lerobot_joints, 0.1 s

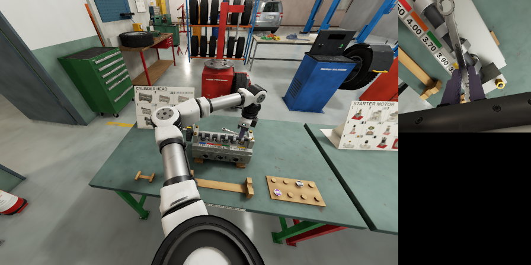R joints -32 96 87 93 84 94 51, 763 -138 990, 0 1 -100, 92 -39 -1, 14. Torso joints 675. Base. Camera 251 12 1471, 71 10 -69, 14 -99 0
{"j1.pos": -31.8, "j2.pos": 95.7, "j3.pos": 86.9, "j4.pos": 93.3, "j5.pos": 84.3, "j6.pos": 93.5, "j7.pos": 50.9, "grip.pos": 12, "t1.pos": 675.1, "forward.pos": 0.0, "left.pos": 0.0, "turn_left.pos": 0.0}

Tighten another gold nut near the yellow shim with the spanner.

{"j1.pos": -31.7, "j2.pos": 95.7, "j3.pos": 86.9, "j4.pos": 93.2, "j5.pos": 85.0, "j6.pos": 93.2, "j7.pos": 54.2, "grip.pos": 0, "t1.pos": 675.1, "forward.pos": 0.0, "left.pos": 0.0, "turn_left.pos": 0.0}
